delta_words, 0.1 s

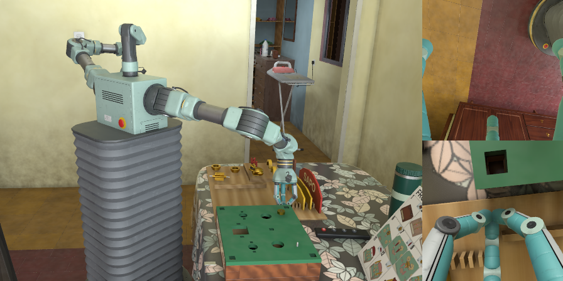R 294 687 1318, -1 95 -32, -85 16 50, 0, tips 0 -9 146, 7 2 147, -6 3 146. L -464 399 2140, 0 100 0, 73 0 -68, 142, tips 0 82 147, 71 -41 147, -71 -41 147. Base. Camera 737, 0 30 95, 100 -1 0

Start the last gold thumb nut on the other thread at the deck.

R left 55 up 25 away 1 tipaway 8 ccw 3t500503498i495497497m504498498 L right 0 B500500500
